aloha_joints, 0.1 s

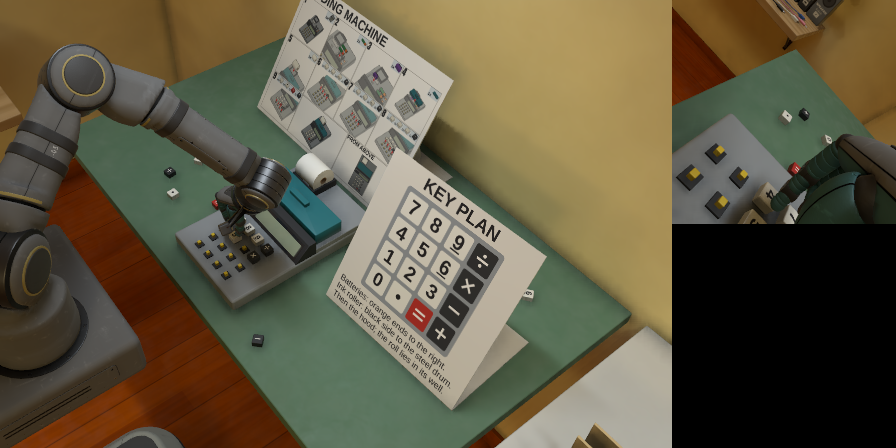R joints -40 58 -52 107 -92 -78 33, 439 83 67, 0 0 -100, 1 100 0, 8, tips 13 25 105, 13 54 106, 5 37 61. Torso joints 585. Base. Camera 20 -746 1101, 41 52 -75, 79 -61 1
[-0.694, 1.015, -0.902, 1.865, -1.600, -1.364, 0.583, 0.10, 0.013, 0.025, 0.105, 0.013, 0.054, 0.106, 0.005, 0.037, 0.061, 0.585, 0.000, 0.000, 0.000]

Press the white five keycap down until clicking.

[-0.688, 1.024, -0.895, 1.858, -1.594, -1.361, 0.580, 0.02, 0.013, 0.028, 0.105, 0.014, 0.047, 0.106, 0.005, 0.037, 0.062, 0.585, 0.000, 0.000, 0.000]
